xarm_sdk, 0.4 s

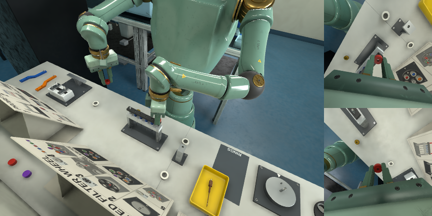R 418 -189 192, -1 0 -100, 90 -43 -1, 21. L 454 86 152, 1 -1 -100, 89 46 1, 21. Base. Camera 809 280 642, -61 -31 -73, -50 87 5
right.set_servo_cartesian([418.1, -189.4, 192.4, -179.6, 0.3, 64.6])
right.set_gripper_position(162)
left.set_servo_cartesian([453.7, 86.0, 151.5, 179.7, 0.7, 117.2])
left.set_gripper_position(162)
base.move(0.0, 0.0, 0.0)

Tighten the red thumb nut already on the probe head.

right.set_servo_cartesian([417.7, -189.6, 192.6, -179.6, 0.3, 64.5])
right.set_gripper_position(0)
left.set_servo_cartesian([453.0, 85.9, 151.1, 179.6, 0.5, 124.0])
left.set_gripper_position(278)
base.move(-0.1, 0.0, 0.0)
